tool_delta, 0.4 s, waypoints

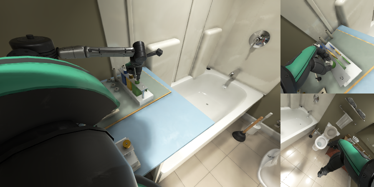R 584 46 -138, 0 100 0, 76 0 65, 96, tips 15 -12 123, 21 106 124, 4 106 125, -13 107 122, -28 104 102. L -29 386 550, 1 100 0, 35 0 -94, 15, tips 15 -32 125, 24 -62 125, 6 -63 125, -10 -41 64, -22 -39 60. Base. Head 50 42. Camera 558, -2 69 73, 100 2 0

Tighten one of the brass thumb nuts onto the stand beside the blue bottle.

R500500500500500500500 L491500462500500500518t500510500i500491500m500491500r500501502l500500500 B500500500 E499499
